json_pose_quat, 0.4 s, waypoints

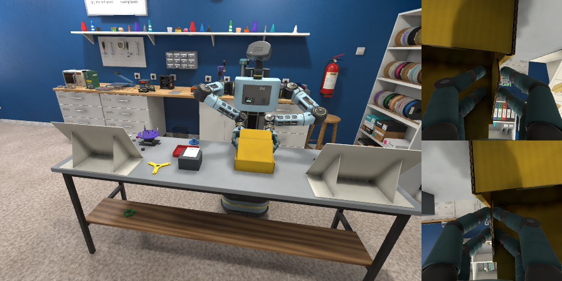R 494 -97 109, 88 -2 -48, 6 100 8, 0, tips 19 -7 130, 19 7 130, -19 8 131, -19 -5 131. L 494 91 107, 88 2 -48, -7 99 -8, 21, tips 18 20 131, 19 -17 131, -19 -17 131, -19 18 131. Base. Camera 1589 -95 637, -90 -14 -42, -16 99 2
{"right": {"position": [0.494, -0.097, 0.109], "rotation": [0.510, 0.046, 0.859, 0.017], "gripper": 0.000, "thumb": [0.019, -0.007, 0.130], "index": [0.019, 0.007, 0.130], "middle": [-0.019, 0.008, 0.131], "ring": [-0.019, -0.005, 0.131]}, "left": {"position": [0.494, 0.091, 0.107], "rotation": [0.509, -0.049, 0.859, -0.019], "gripper": 0.021, "thumb": [0.018, 0.020, 0.131], "index": [0.019, -0.017, 0.131], "middle": [-0.019, -0.017, 0.131], "ring": [-0.019, 0.018, 0.131]}, "base": [0.000, 0.000, 0.000]}

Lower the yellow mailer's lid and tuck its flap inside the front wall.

{"right": {"thumb": [0.019, 0.004, 0.124], "index": [0.019, -0.009, 0.122], "middle": [-0.019, -0.011, 0.120], "ring": [-0.019, 0.013, 0.120]}, "left": {"position": [0.472, 0.093, 0.122], "rotation": [0.503, -0.034, 0.864, -0.010], "gripper": 0.018, "thumb": [0.018, 0.017, 0.131], "index": [0.019, -0.017, 0.130], "ring": [-0.019, 0.016, 0.131]}}
